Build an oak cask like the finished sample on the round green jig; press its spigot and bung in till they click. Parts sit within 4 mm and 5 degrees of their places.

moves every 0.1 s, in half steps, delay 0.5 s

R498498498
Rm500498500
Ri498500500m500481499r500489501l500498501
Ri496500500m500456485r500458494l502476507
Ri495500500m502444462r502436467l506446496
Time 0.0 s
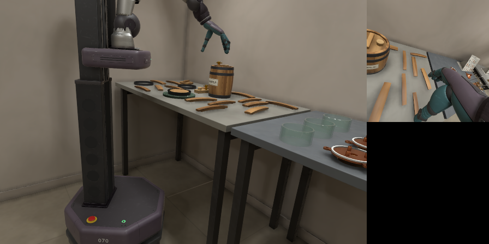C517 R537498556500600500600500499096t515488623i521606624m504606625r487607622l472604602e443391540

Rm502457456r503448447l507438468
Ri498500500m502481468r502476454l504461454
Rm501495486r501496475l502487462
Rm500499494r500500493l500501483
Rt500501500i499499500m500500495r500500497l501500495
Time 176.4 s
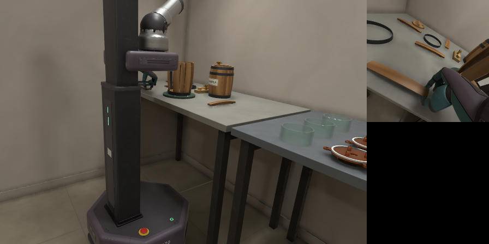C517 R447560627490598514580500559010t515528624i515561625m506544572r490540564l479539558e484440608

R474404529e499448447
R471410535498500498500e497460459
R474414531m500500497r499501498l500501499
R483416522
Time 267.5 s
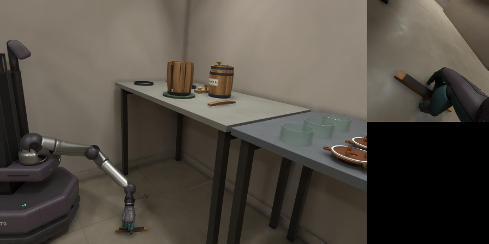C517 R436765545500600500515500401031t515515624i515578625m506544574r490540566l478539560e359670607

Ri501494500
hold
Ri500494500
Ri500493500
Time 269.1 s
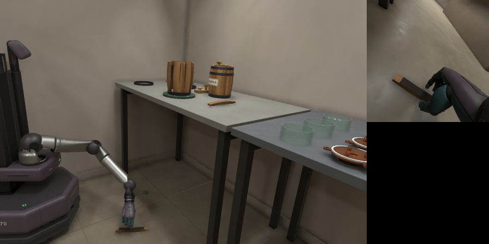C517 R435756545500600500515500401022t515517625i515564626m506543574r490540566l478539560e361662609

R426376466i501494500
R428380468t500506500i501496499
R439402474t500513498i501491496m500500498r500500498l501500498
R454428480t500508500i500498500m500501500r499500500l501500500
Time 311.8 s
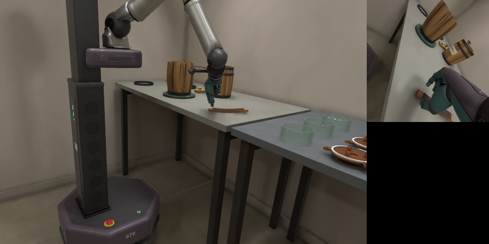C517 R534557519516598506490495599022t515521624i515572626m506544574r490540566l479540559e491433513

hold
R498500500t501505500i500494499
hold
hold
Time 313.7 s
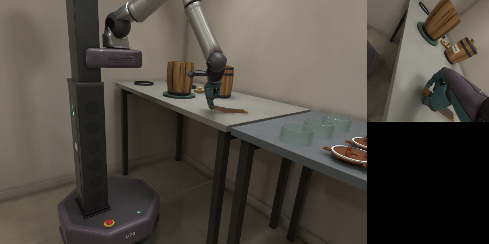C517 R534559519517599505490497599009t515530624i516564625m506544572r490540564l479540558e492435513

R536404505497500504500
R544410506i502489497m500500497r500501497l500500498e490480529
R539414507498500502500
R528416504t501512496m500500497r500501498l500501498
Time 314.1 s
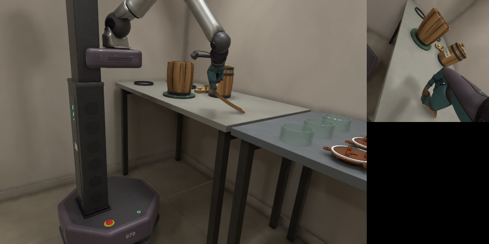C517 R536540519516599504489498599008t515531624i515563625m506544569r490540561l479540555e486424518

R512422502
R502432500
R498456500500500500500m500501499r499502499
hold
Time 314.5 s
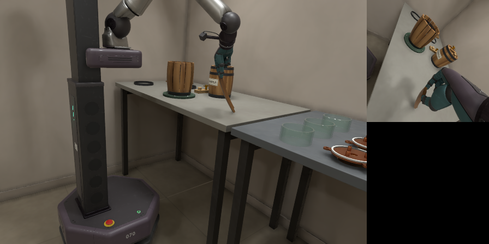C517 R543523520514599502489499599008t515530624i516562625m506544566r490541558l478541553e482417523

hold
hold
hold
hold
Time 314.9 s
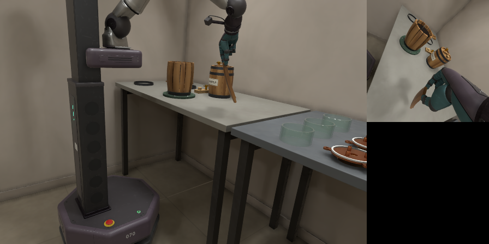C517 R546510520514599502490500599007t515531624i516563625m506544563r490542556l478541551e478413526

hold
hold
hold
R478498517500500502500t501517495i502483494
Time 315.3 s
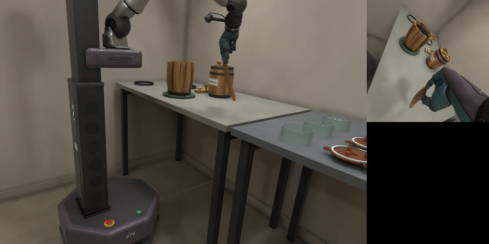C517 R546509520514599502489500599008t515531624i516563625m506545563r489543556l478542551e478412526

R457498537499502504500t502519494i503481493
R427498563501504508500t501520493i503480492
R406498583500504512500
R391496595500504514500
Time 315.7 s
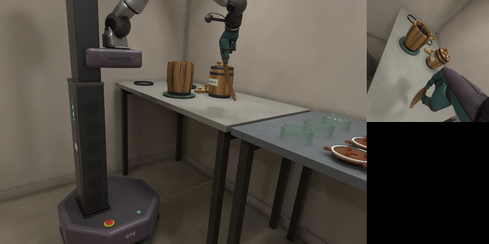C517 R546509520514599502489500599008t515531624i516563625m506545563r489543556l478542551e478412526

R386496600500506514500t502520493
R384496600500506514500
R382498599500506514500
R384498600502506514500
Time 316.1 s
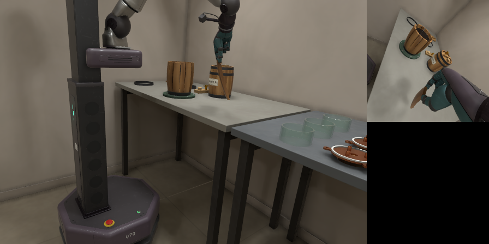C517 R537509528511599502491499600007t515531624i515562625m506545563r489543556l478542551e474409529

R384498602502506514500
R384498602502506516500
R384498600502504516500
R384498600502504514500
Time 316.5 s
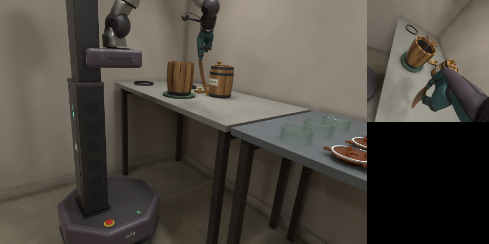C517 R517508546502600501495499600007t515531624i515562625m506545563r489543556l478542551e461399536

R386498600502506514500
R390498601502506514500
R398498604502506514500
R412500605502506514500
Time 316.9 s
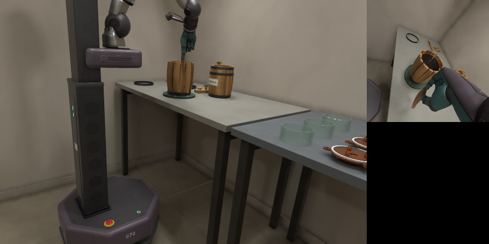C517 R496508565493600502498498600007t515531624i515562625m506545563r489543556l478542551e447394542

R430500604502506512500
R461500600502504512500
R490498591505504511500
R525502572503504508500
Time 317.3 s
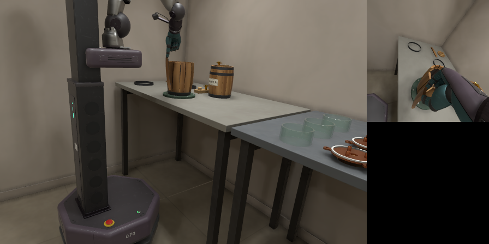C517 R476508583484599503502497600007t515531624i515562625m506545563r489543556l478542551e434391544

R548506549503502506500
R557510526
R553512509
R540510499
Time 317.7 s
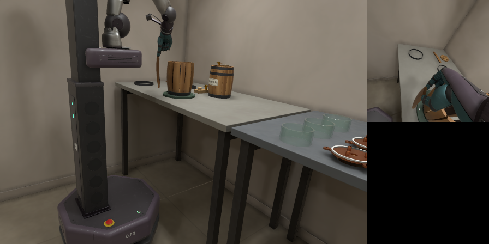C517 R464508602476597504505497600007t515531624i515562625m506545563r489543556l478542551e431390545

R529508496
hold
hold
hold
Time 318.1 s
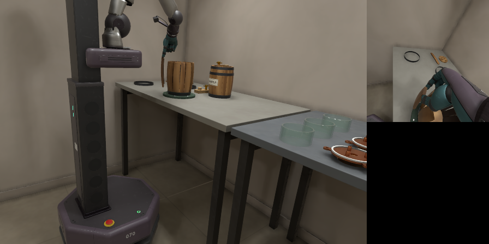C517 R472510611473596506506496600007t515531624i515562625m506545563r489543556l478542551e442392549

R500498498
hold
R500498498500502500500
R500498498498502500500
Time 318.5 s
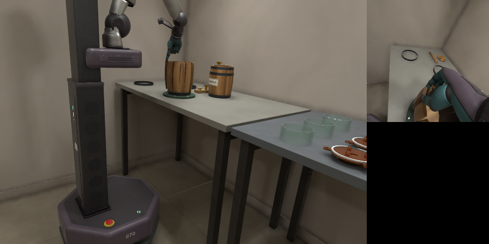C517 R477511611473596506506496600007t515531624i515562625m506545563r489543556l478542551e447394551

R502496498498502502500
R508496499497502504500
R512496498
R514498498499500504500
R515500496
R517502496501500504500
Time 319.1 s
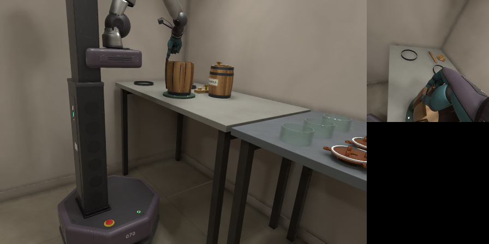C517 R477511611473596506507496600007t515531624i515562625m506545563r489543556l478542551e447394551

R517502496501500506500e519508513
R516504498501500506500
R514504498499500506500
R508504497499500504500
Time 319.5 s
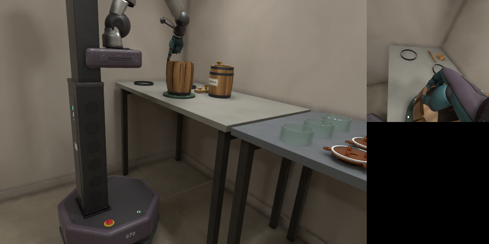C517 R479511611471595505508497600007t515531624i515562625m506545563r489543556l478542551e448395551

hold
hold
hold
hold
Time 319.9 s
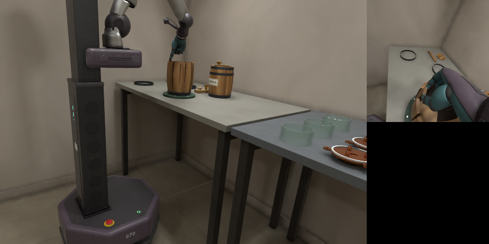C517 R482511611467594506508497600007t515531624i515562625m506545563r489543556l478542551e452396553

hold
hold
R500498498
hold
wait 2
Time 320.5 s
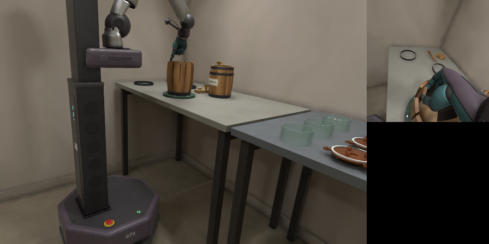C517 R483512610466594505508497600007t515531624i515562625m506545563r489543556l478542551e454397553

R499500496
hold
R499504496
R500508498
R500512498
R502512498500500502500
R500508498
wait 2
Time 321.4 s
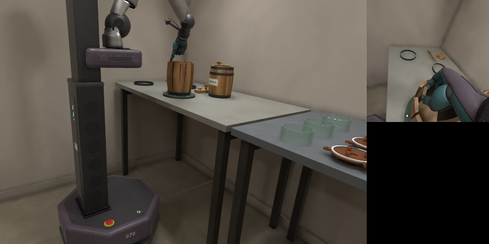C517 R484512610466594505508497600007t515531624i515562625m506545563r489543556l478542551e454397553

hold
R500504498
R500510498
R500514498
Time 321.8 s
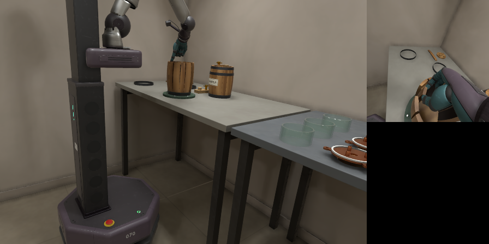C517 R484514610465594505508498600007t515531624i515562625m506545563r489543556l478542551e456398554

R500514498
R500512498
hold
R498504498
R498500498
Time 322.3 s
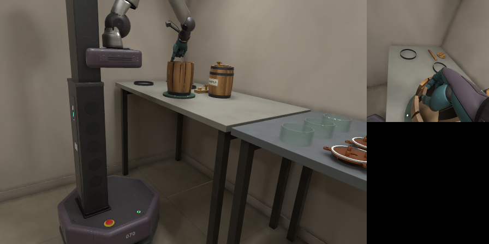C517 R484515610465594505508498600007t515531624i515562625m506545563r489543556l478542551e457398554

hold
hold
Rt502510497i502490497
R500496498t501500500i500499500
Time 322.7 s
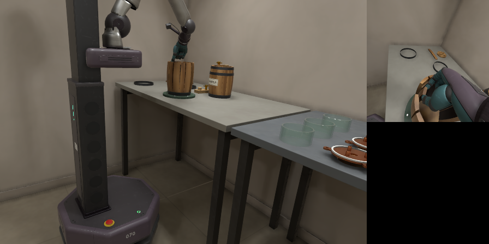C517 R484518610465594505508498600007t515531624i515562625m506545563r489543556l478542551e459399555

R504476497t500498500i500502500
R506452497t500496500i500504500
R506438497t500490500i500511500m500500502r500499502l500499501
R502440498t500487500i500513500m500497504r501496503l500500503
R500460498t500490500m500498507r500499505l500499503
Rt500495500i500504500m500498508r500499504l501498506
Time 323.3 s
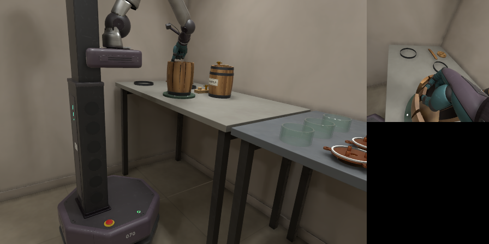C517 R484518610465594505508498600008t515530624i516563625m506545563r489543556l478542551e459399555

Rm500500506r500502505
Rm500501505r500499505l500500503
Rr500499504l501500502
B500501500
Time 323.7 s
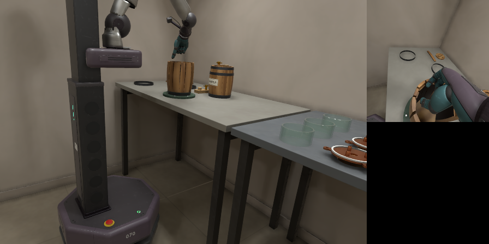C517 R485509610466594505508498600022t515522624i515572625m506544564r490542557l478541552e453396553

Rl501500501 B502506500
Rl500500501 B506515500
B511526499
B515537499
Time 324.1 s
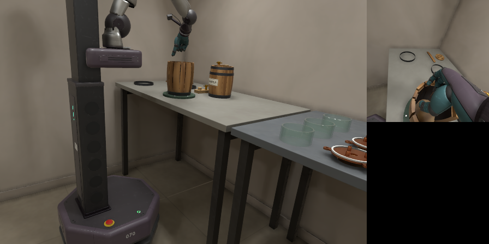C517 R485507610465594505508498600028t515516624i515577625m506543573r490541563l478539558e451395552

B518545499
B520552499
B522556499
B524559499
